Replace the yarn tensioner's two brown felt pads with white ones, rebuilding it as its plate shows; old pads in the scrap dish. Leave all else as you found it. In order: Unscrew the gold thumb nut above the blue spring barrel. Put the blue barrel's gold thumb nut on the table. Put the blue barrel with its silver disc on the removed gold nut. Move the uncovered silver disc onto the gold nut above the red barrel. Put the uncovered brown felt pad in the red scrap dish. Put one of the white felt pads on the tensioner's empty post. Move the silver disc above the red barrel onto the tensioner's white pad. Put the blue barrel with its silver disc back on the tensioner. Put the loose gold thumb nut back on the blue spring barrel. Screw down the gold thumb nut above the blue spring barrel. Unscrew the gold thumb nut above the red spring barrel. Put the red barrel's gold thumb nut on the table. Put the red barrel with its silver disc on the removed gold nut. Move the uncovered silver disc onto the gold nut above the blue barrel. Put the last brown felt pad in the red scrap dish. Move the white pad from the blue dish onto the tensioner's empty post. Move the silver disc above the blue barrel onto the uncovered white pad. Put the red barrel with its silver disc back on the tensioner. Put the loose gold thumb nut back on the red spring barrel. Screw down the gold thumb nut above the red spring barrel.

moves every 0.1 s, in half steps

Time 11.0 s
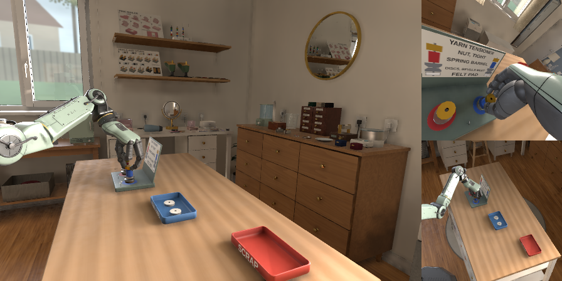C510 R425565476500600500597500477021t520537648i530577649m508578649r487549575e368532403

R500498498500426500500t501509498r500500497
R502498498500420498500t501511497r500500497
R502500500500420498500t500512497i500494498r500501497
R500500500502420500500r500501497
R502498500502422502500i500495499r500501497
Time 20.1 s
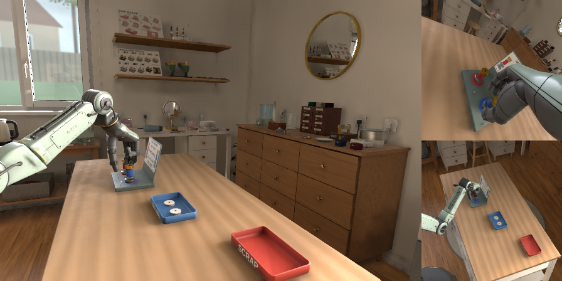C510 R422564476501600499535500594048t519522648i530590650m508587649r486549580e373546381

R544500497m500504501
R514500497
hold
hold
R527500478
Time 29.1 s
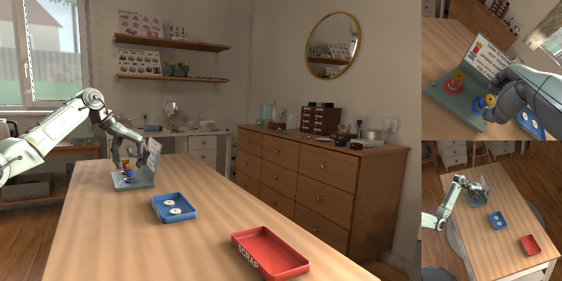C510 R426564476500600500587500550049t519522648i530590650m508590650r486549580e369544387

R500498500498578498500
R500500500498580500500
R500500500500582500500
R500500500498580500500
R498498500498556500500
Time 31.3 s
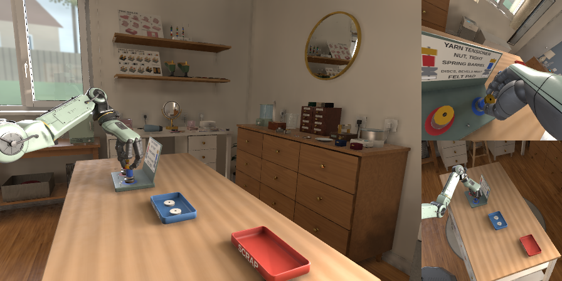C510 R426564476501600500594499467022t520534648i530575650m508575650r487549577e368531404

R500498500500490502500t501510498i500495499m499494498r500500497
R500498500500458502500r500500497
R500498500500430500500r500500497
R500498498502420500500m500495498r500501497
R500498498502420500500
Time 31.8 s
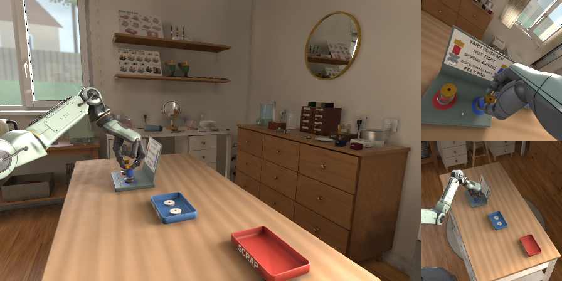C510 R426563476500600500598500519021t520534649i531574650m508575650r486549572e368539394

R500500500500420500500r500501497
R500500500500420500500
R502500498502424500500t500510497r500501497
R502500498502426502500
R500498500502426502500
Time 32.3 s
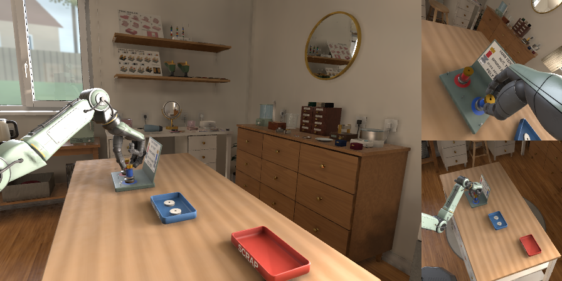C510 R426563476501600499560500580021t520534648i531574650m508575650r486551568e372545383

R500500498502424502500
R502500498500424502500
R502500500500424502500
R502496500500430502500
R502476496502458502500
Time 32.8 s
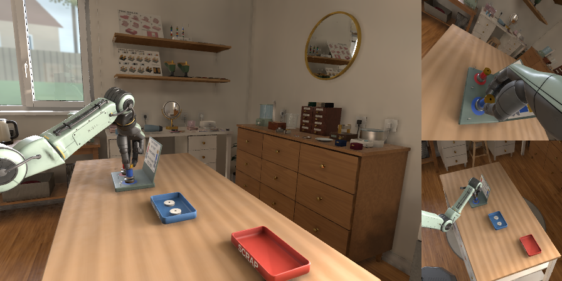C510 R426562476501600500496500600021t520534648i531574650m508575650r486551568e382541384

R502458494502492502500
R503462488500514502500
R505476482498526502500
R509494479498532500500
R509504477500536500500
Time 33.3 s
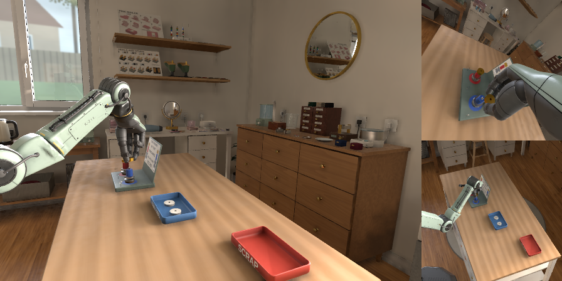C510 R427556472500600500512500599021t520534648i531574650m508575650r486551568e383541383

R508508474500536500500
R508510474500536500500
R510510475500536500500
R510510475498538500500t500509498i499494498r500501499
R510510475498538500500
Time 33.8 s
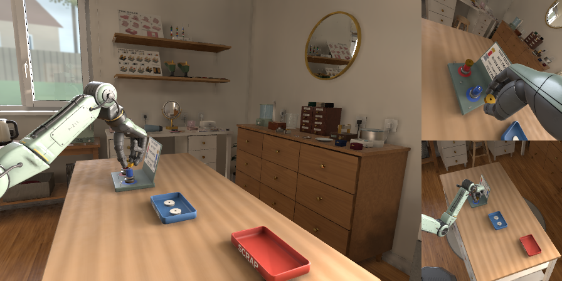C510 R430559464500600500549500587021t519534648i531574650m508575650r486551567e377547377

R510510475500536498500
R508512474500536498500
R509510477500536500500
R510510475498536500500
R510508475498536500500
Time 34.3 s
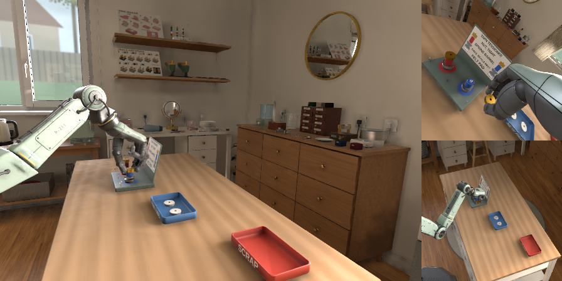C510 R433562457500600500576500565021t519534648i531574650m508575650r486552567e372550374

R508510474500536500500
R508512474500536500500
R509512477498536498500
R509516479498534498500
R507534478498532500500
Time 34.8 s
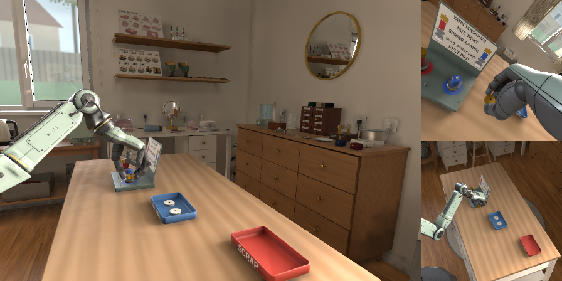C510 R435565451500600500592499538021t519534648i531574650m508575650r486552567e369551373

R507552480500528500500
R505558486500518500500
R500556496
R500544500
R500530500
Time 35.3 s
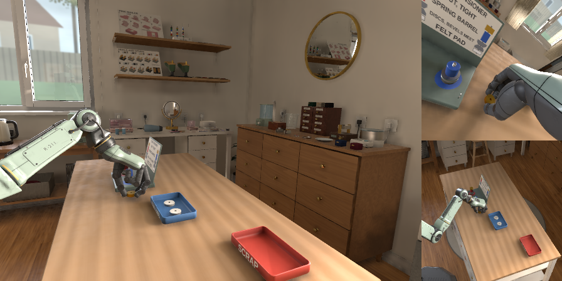C510 R436580448500600500597500525021t519534648i531574650m508575650r486552567e365554368

R500514500
hold
hold
Rt501507499i499496499m500496499
Rt500502500i500499500m500499500
Rt500500499i500501500m500501500
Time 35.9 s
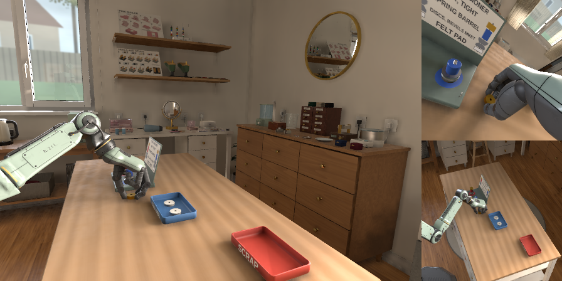C510 R436581448500600500597500525022t519533649i531574650m508575650r486552567e365554368

Rt500499500
Ri500501500m500501500
Rt500499500i500501500m500501500
Rt500497500i500503500m500503500
Rt500493500i500509500m500508500r500499504
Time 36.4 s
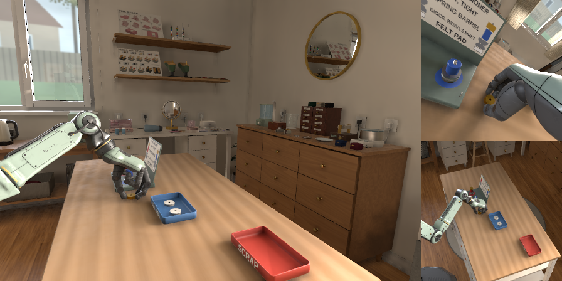C510 R436581448500600500597500525026t519531648i531576650m508577650r486552567e365554368

Rt501492500i500511500m500510500r500497507
Rt501495500r500497509
Rr500498508
hold
R500498500t500501500r500500503
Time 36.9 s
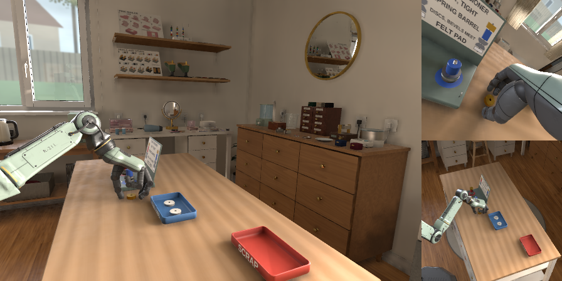C510 R436581448500600500597500525044t519524648i531587650m508587650r487548578e365554368

R500482500t500501500
R498464502
R495456514500504500500
R490456527500508500500
R484462541500512500500
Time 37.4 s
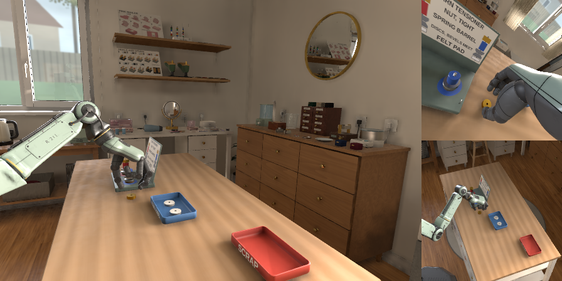C510 R435572451500600500598500522043t519525648i531587650m508587650r487548579e367552373

R481466551500514500500
R476462565500516500500
R472458572500520500500
R474462567498520500500
R479472557500516502500
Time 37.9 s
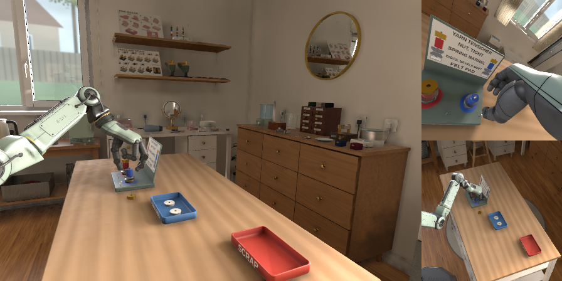C510 R428562468501600500600499505043t519525648i531587650m508587650r487548579e368542391

R483488543500510500500
R488504529500508500500
R495508516
hold
hold
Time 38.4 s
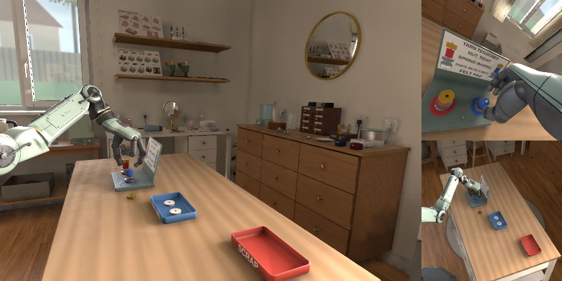C510 R425562476500600500600500499043t519525648i531587650m508587650r487548579e368537397

hold
R500512498
R500526498
R500542498
R500550500
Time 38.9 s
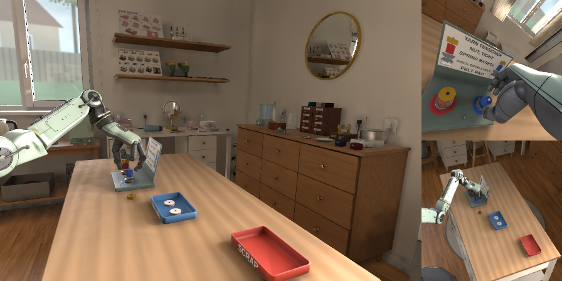C510 R425567476500600500600500499043t519525648i531587650m508587650r487548579e367539396

R500544500
R500530500
R500514500
R500504500
hold
hold
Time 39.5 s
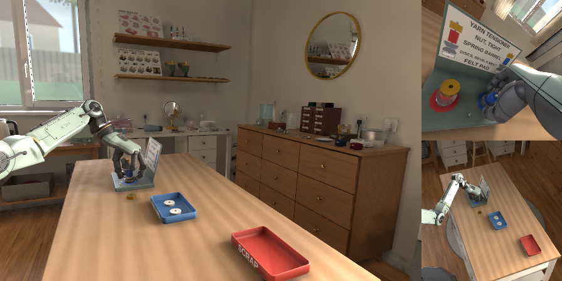C510 R425574476500600500600500499043t519525648i531587650m508587650r487548579e366540394

Rt500503500i499496500m500496499
Rt500507500i499495500m500494499
Rt500509500i500495500
Rt500504500i500495500m500495500
Rt500498500i500495500m500496500
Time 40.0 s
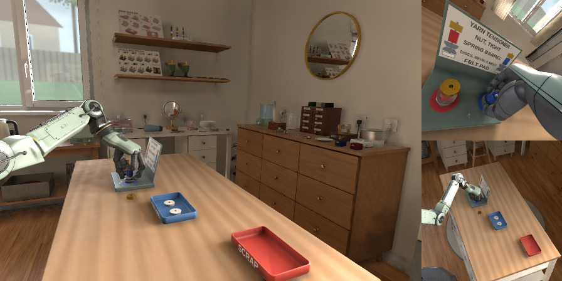C510 R425574476500600500600500499031t520531649i531581650m508581650r487548579e366540394

Rt500499500i500499500m500501500
Rt500505499i500499499m500500499r500500499
Rt501511498i500498499m500498499r500500497
R500496498i499496499r500500496
R500490498i499495499m500497499
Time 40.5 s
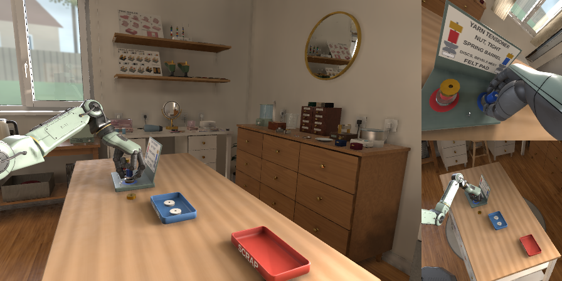C510 R425574476500600500600500499029t520532648i531580650m508580649r487548576e366540394

R500482500t500507499m500497499r500500497
R500474500r500500497
R500472500r500500497
R500480500r500501497
R500486500
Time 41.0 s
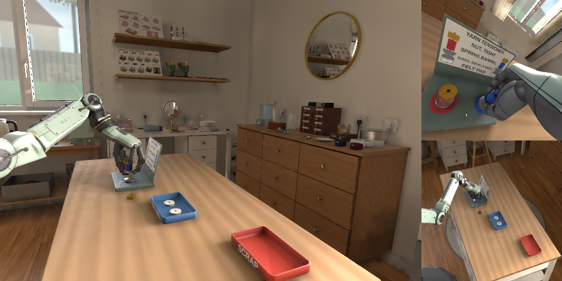C510 R425568476500600500600500499029t520532649i531580650m508580649r487549572e367539395

R500488500r500501497
R500490500
hold
Rr500501498
hold
hold
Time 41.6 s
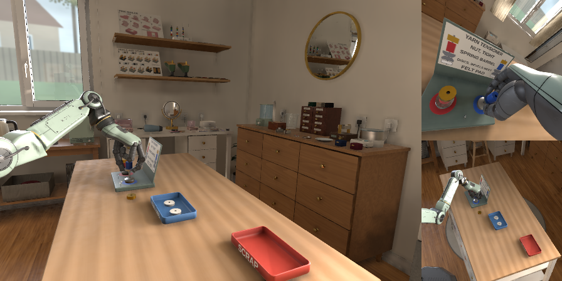C510 R425567476500600500600500499029t519532649i531580650m508580649r486550568e367539396

R500480500t501518495i499490497m500492497r500501501
R502462496t503533488i498483494m499485494r500500502
R505464484500496500500t505542482i497478493m499480492r500500501
R510480471500492500500i497478493
R516502459500488500500t504541483m500480492r500501499
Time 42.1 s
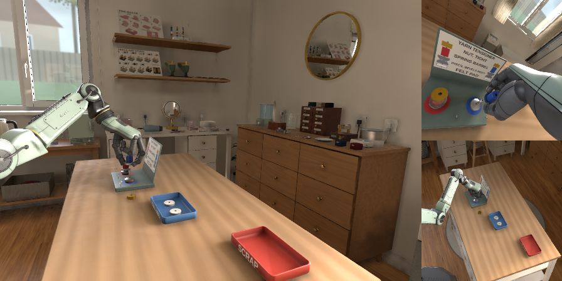C510 R427560471500600500600500503025t520535648i531579650m507579649r487551569e368539395

R521522447500486500500t504538484
R524540433500482500500t503534487i497481494m500482493r500501499
R526546425500480500500t502530489i497485495m500486494
R524542433500482500500t501526491i497487496m500488495
R519536445500486500500t501523493i498488497m500489496
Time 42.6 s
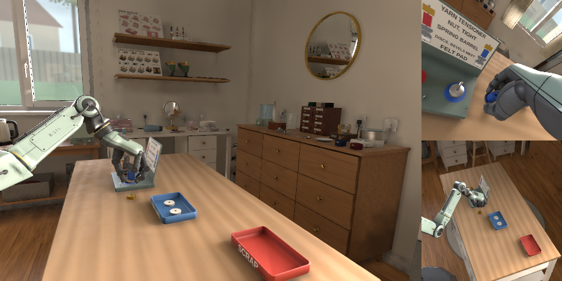C510 R434571454500600500598500520025t520534648i531579650m507579649r486552568e367550377

R514538459500490500500t501521494
R510538471500492500500t501520494m501490496
R507532482i498489497
R502522494t501519495i498490497m500491497
R500512500t501521494i497489497m500490497
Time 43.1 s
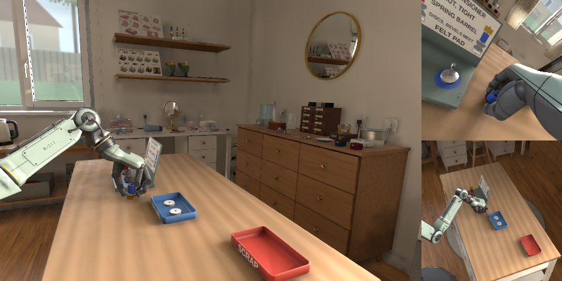C510 R436579448500600500597500525026t520533648i532578650m508579649r486552568e365554368

Rt501523493m500489496
hold
hold
Rt501512497i499494498m500495498
Rt500499500i500499500m500499500
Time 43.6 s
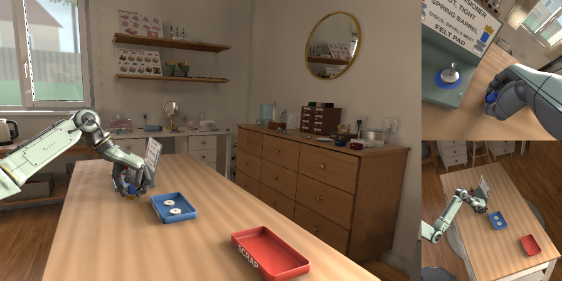C510 R436579448500600500597500524027t519533648i531579650m508580649r486552568e365554368

Ri500501500m500501500
hold
Rt500501500i500501500m500501500
Rt500499500i500501500m500501500
Rt500496500i500506500m500505500r500500501
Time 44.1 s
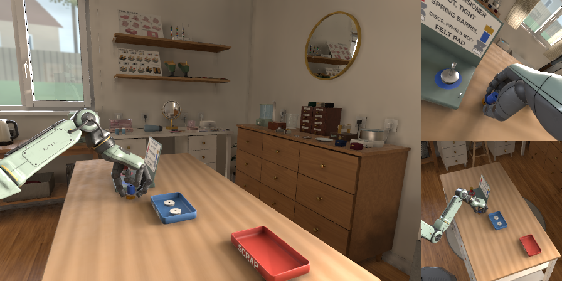C510 R436579448500600500597500524032t519530649i531581650m508582650r486552568e365554368

Rt500493500i500508500m500509500r500498505
Rm500506500r500497508
Rt500497500i500502500m500502500r500497508
Rr500499506
Rr500500504
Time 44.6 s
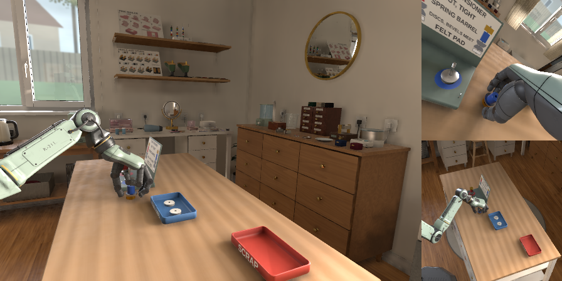C510 R436579448500600500597500524044t519524649i531587650m508588650r487549578e365554368

R500488500
R500468500
R500448502
R498438508500502500500
R491444519498506500500
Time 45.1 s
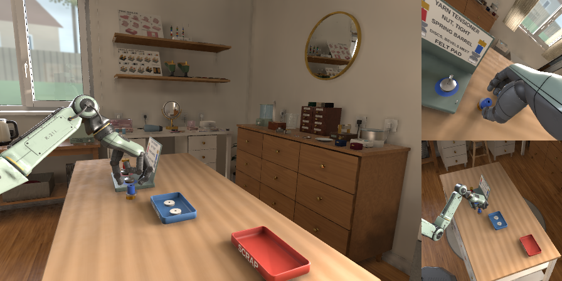C510 R435569449500600501597500524044t519524649i531587650m508588650r487549579e367552372

R486460539498510500500
R479474559500514500500
R472478574500520502500
R471480578500522500500
R474482573500520500500
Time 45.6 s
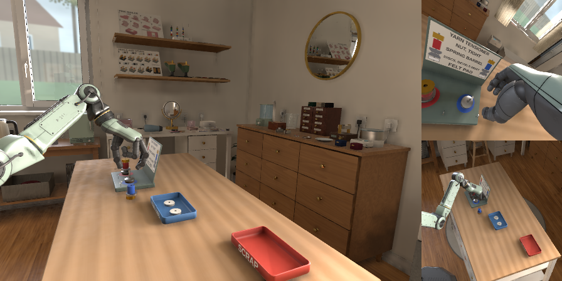C510 R428561467500600500600500507044t519524649i531587650m508588650r487549579e368543388

R477494559500516500500
R483510543500512500500
R491516523
R497506510502502500500
R500500502
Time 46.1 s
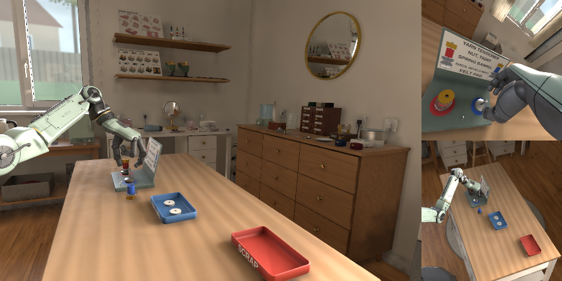C510 R425562476500600500600500499044t519524649i531587650m508588650r487549579e368537397

hold
hold
R500514498
R500532498
R500548498
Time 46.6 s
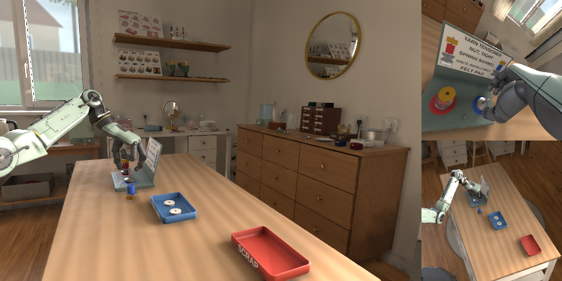C510 R425565476500600500600500499044t519524649i531587650m508588650r487549579e367538396

R500556500
R500550500
R500538500
R500518500
R500504500
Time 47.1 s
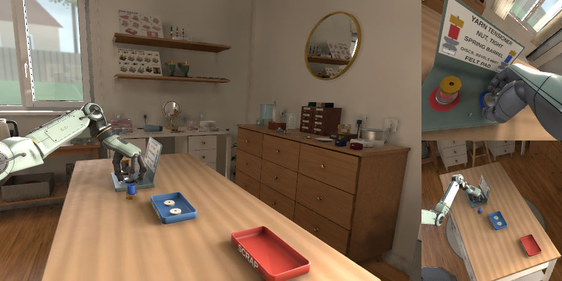C510 R425577476500600500600500499044t519524649i531587650m508588650r487549579e366541393

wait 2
Rt500502500i500498500m500499500
Rt500505500i500494500m500495500
Rt500509500m500492500
Rt500505500i500494500m500495500
Rt500504500i500495500m500495500
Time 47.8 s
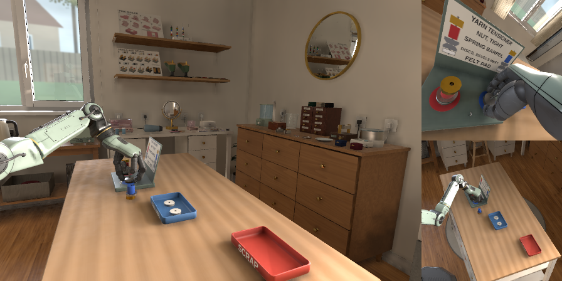C510 R425577476500600500600500499031t519530649i531581650m508581650r487549579e366541393

Rt500501500i500499500m500499500
Rt501505499i499498499m500498499r500500499
Rt501509498i499497499m500498499r500500496
hold
R500494500t501509498i499495499m500496499r500500496
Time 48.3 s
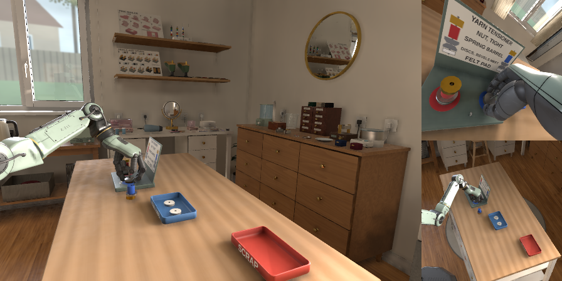C510 R425577476500600500600500499029t520532648i531580650m508580649r487549576e366541393

R500486500r500500497
R500470500t500508498r500500497
R500458498r500501497
R500466498
R500480500i500495499r500501497
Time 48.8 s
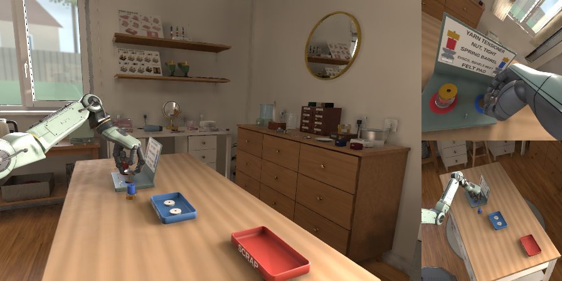C510 R425569476500600500600500499028t519532648i530580650m508580649r487550571e367539395

R500488500
R500490500r500501497
R500494500
R500496500
hold
hold
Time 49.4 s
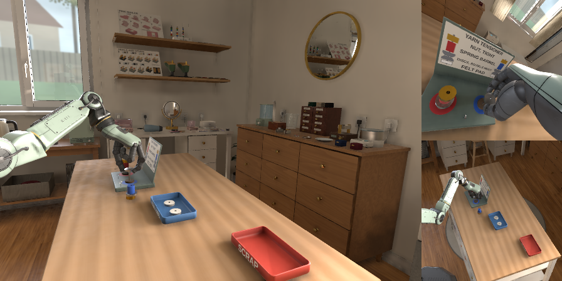C510 R425567476500600500600500499028t519532648i531580650m508580649r486551568e367539395

R500482500t500512497i499493498m500494498
R498464502t502525492i498487496m499488495r500500502
R491460516t504539485i497480493m499481492
R484468531t505541483i497478493m499480492r500501500
R477474547t504541483m500480492
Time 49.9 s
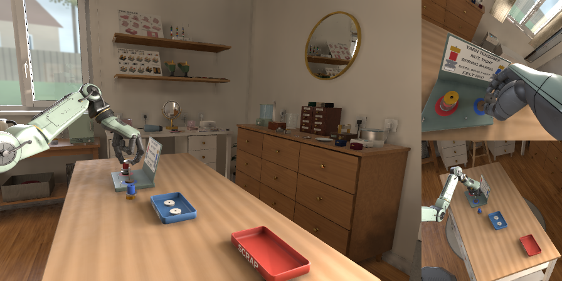C510 R424559479500600500600500499025t520534648i531578650m507579649r486551569e367535400

R473482556t504539484m500481492
R470488562t503535487i496482494m500483493r500500499
R470494564t503529490i497485495m499486495
R473510558t502524492i497488496m499488495
R477526547t502520494i498489497m500490497
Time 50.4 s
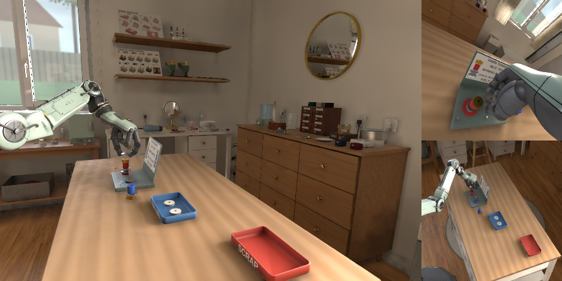C510 R416558496500600500600500499025t519534648i532578650m507579649r486552568e365524412

R486530525t501518495i498491497m500491497
R496522506t501517495
R500512498t501517496m500491497
Rt502521494i498489497m500489496
Rt502526492i498486496m500487495
